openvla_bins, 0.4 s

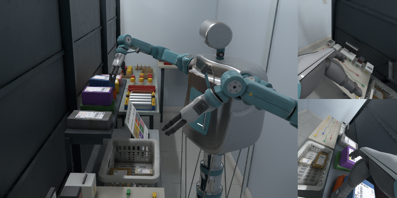R -171 -122 1645, -1 92 40, -42 36 -83, 96, tips 15 -21 118, 21 115 119, 4 115 120. L 92 68 956, -43 35 83, 63 -55 55, 96, tips 15 12 123, 21 -106 124, 4 -106 125. Base. Camera 1751, 2 -94 -35

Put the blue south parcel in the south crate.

68 109 160 124 99 129 255 128 128 128 128 128 128 128 128 128 128 128 128 128 128 128 255 128 128 128 128 128 128 128 128 128 128 128 128
